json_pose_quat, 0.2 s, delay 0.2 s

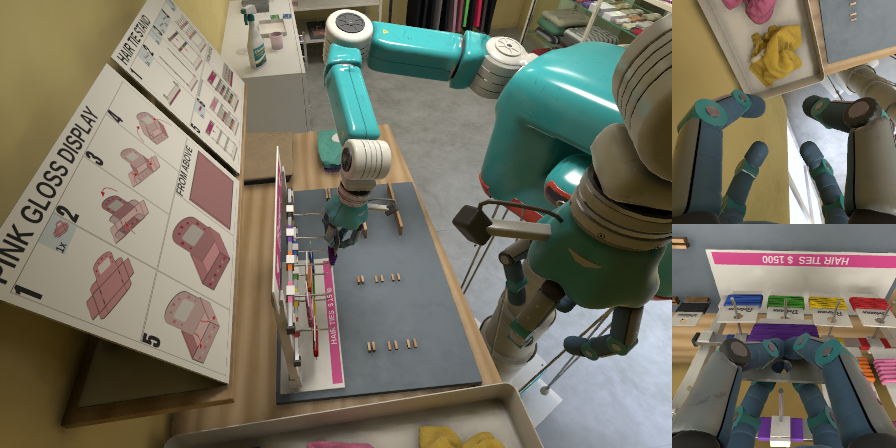R 465 -260 260, 22 -15 -96, 94 30 17, 1, tips 0 -7 122, 7 0 122, 0 7 122, -7 0 122. L 503 141 552, 0 0 -100, 0 -100 0, 42, tips 0 28 123, 28 0 123, 0 -28 123, -28 0 123. Base. Camera 750 185 861, -37 -58 -72, -82 57 -3
{"right": {"position": [0.465, -0.260, 0.260], "rotation": [0.132, 0.593, 0.794, 0.006], "gripper": 0.001, "thumb": [0.000, -0.007, 0.122], "index": [0.007, 0.000, 0.122], "middle": [0.000, 0.007, 0.122], "ring": [-0.007, 0.000, 0.122]}, "left": {"position": [0.503, 0.141, 0.552], "rotation": [0.000, 1.000, 0.000, -0.001], "gripper": 0.042, "thumb": [0.000, 0.028, 0.123], "index": [0.028, 0.000, 0.123], "middle": [0.000, -0.028, 0.123], "ring": [-0.028, 0.000, 0.123]}, "base": [0.000, 0.000, 0.000]}

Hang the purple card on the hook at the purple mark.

{"right": {"position": [0.482, -0.270, 0.263], "rotation": [0.134, 0.595, 0.792, -0.008], "gripper": 0.000, "thumb": [0.000, 0.002, 0.116], "index": [-0.006, 0.000, 0.114], "middle": [0.000, -0.008, 0.112], "ring": [0.008, 0.000, 0.113]}, "left": {"position": [0.503, 0.142, 0.552], "index": [0.029, 0.000, 0.123], "middle": [0.000, -0.029, 0.123], "ring": [-0.029, 0.000, 0.123]}}
